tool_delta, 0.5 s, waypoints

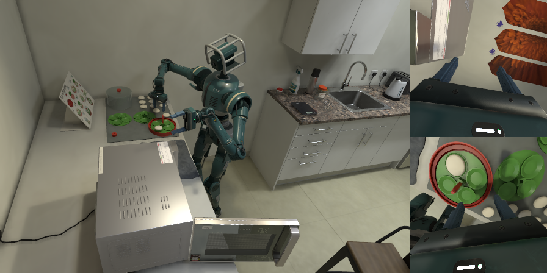R -226 1008 1683, 1 100 0, -90 1 44, 67. L -76 748 1101, -83 9 -55, -9 -100 -3, 88. Base. Camera 2056, 7 59 81, 99 -11 0

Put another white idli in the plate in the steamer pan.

R391519521500499498500 L500500500500500500500 B500500500
